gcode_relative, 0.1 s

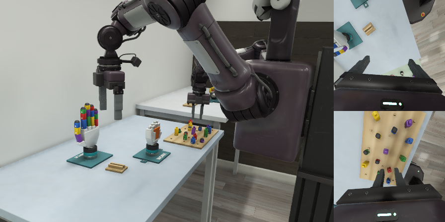R 462 -324 119, 0 0 -100, -89 -46 0, 28. L 443 310 271, 0 0 -100, -91 41 0, 110. Base. Camera -105 860 466, 52 -82 -24, -84 -54 5

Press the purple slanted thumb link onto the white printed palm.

T1 G91 G1 X6.5 Y-6.7 Z-8.8 A0.2 B-0.1 C-5.1 S27.7
